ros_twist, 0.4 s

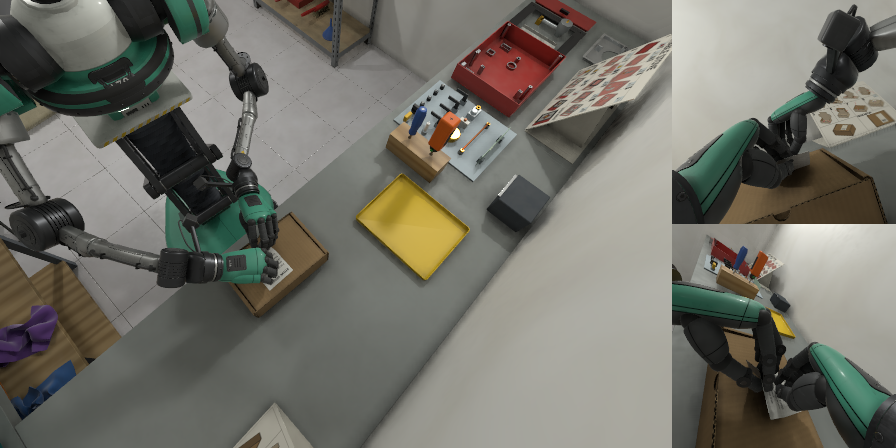R 589 9 918, 14 29 -95, 50 80 32, 0, tips 15 43 123, 22 53 126, 4 50 125, -12 51 121, -28 53 109. L 544 11 930, 67 -44 -60, -69 -6 -72, 0, tips 16 -41 124, 22 -52 126, 4 -52 123, -12 -46 121, -28 -50 109. Base. Camera 821 -26 1673, -25 29 -92, 66 75 6

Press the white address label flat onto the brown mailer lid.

right_twist: {linear: {x: -0.008, y: 0.000, z: -0.038}, angular: {x: 0.00, y: 0.00, z: 0.00}}
right_gripper: {position: 0.000}
right_thumb: {thumb_x: 0.002, thumb_y: 0.006, thumb_z: -0.002}
right_index: {index_x: 0.000, index_y: 0.000, index_z: 0.000}
right_middle: {middle_x: 0.000, middle_y: 0.000, middle_z: 0.000}
right_ring: {ring_x: 0.000, ring_y: 0.000, ring_z: 0.000}
right_little: {little_x: 0.000, little_y: 0.000, little_z: 0.000}
left_twist: {linear: {x: 0.000, y: 0.000, z: 0.000}, angular: {x: 0.00, y: 0.00, z: 0.00}}
left_gripper: {position: 0.000}
left_thumb: {thumb_x: 0.000, thumb_y: 0.000, thumb_z: 0.000}
left_index: {index_x: 0.000, index_y: 0.000, index_z: 0.000}
left_middle: {middle_x: -0.001, middle_y: -0.003, middle_z: 0.001}
left_ring: {ring_x: 0.000, ring_y: 0.000, ring_z: 0.000}
left_little: {little_x: 0.000, little_y: 0.000, little_z: 0.000}
cmd_vel: {linear: {x: 0.000, y: 0.000}, angular: {z: 0.000}}
